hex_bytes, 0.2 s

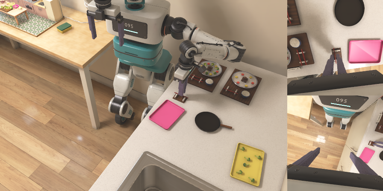R -164 713 1015, 0 100 0, 92 0 -40, 128. L 185 952 915, 0 100 0, -53 0 -85, 13. Base. Camera 991, 0 73 68, 100 0 0

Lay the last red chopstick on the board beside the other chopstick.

8008008008008008000007FC7FC81F800800800E6D800800800
